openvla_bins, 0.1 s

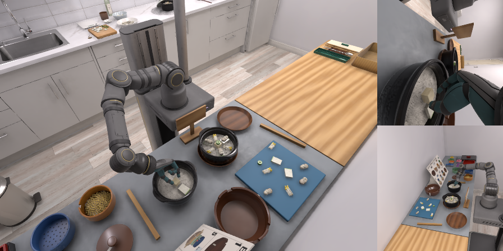R -52 198 714, 48 82 33, 64 -58 51, 12, tips 13 23 105, 13 58 105, 6 37 60. Base. Camera 727, -5 -69 -72

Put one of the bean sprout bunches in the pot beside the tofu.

135 120 119 130 129 132 62 128 128 128 128 128 128 128 128 128 128 128 128
